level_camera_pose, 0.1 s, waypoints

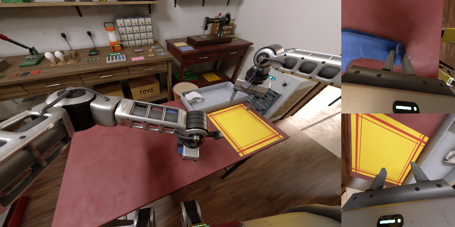R 317 349 390, 0 100 0, -83 0 55, 66. L 68 440 204, 2 99 12, -13 12 -98, 20. Base. Camera 455, 0 73 69, 100 0 0
R579587347500600500417500555066 L517610301502599512487512402020 B500500500

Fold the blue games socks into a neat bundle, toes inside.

R579587347500600500416500555066 L517610302502599514487514402010
